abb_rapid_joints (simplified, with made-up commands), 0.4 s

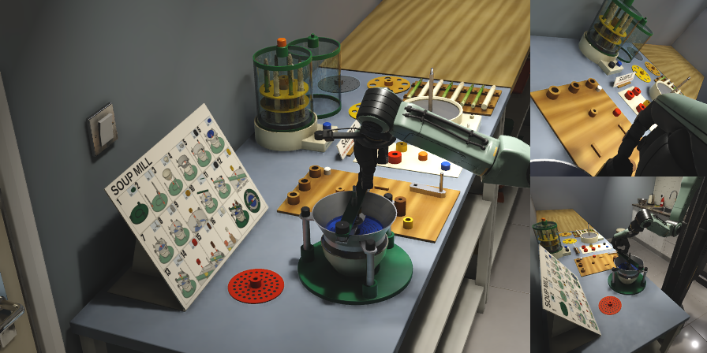R joints -20 10 105 -40 -105 69, 561 37 167, 1 -3 -100, 44 -90 3, 13, tips 22 34 129, 24 78 130, 8 54 76, -14 51 68. Torso joints 826. Base. Camera -66 1457 1059, 46 -74 -49, -87 -50 -6
MoveAbsJ [-19.6,9.7,104.9,-40.1,-105.4,69.1], v10, fine, tool0;
g_MoveTo 13.3;
Set_thumb [22.0,33.5,128.5];
Set_index [23.9,77.7,130.3];
Set_middle [8.3,54.1,76.2];
Set_ring [-13.6,50.8,68.0];
Set_torso [825.9];
Set_base [0.0,0.0,0.0];

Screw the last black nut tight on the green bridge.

MoveAbsJ [-13.2,1.3,115.3,-25.7,-86.7,38.2], v150, fine, tool0;
g_MoveTo 16.2;
Set_thumb [21.9,31.4,128.7];
Set_index [22.9,80.8,130.9];
Set_middle [8.3,53.1,82.2];
Set_ring [-13.6,48.8,73.0];
Set_base [-0.1,0.0,0.0];
